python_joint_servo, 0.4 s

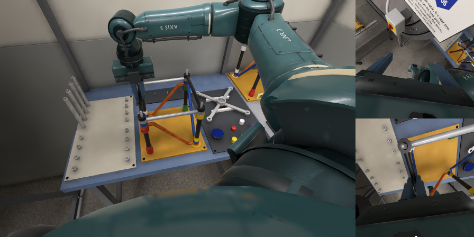R joints 98 48 -100 95 -85 85 76, 490 -245 197, -1 -1 -100, -50 -87 1, 10. L joints 76 129 8 125 151 -110 41, 107 322 525, 54 -2 -84, 9 -99 8, 110. Torso joints 484. Base. Head -42 48. Camera 88 -53 554, 50 -45 -74, -67 -74 0
right.servo_j([1.707, 0.838, -1.754, 1.660, -1.487, 1.491, 1.335])
right.gripper.move(0.010)
left.servo_j([1.323, 2.246, 0.135, 2.184, 2.631, -1.925, 0.715])
left.gripper.move(0.110)
torso.move(0.484)
base.move(0.000, 0.000, 0.000)
head.move(-0.733, 0.838)

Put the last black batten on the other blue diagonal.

right.servo_j([1.708, 0.834, -1.755, 1.657, -1.487, 1.498, 1.335])
right.gripper.move(0.060)
head.move(-0.730, 0.838)
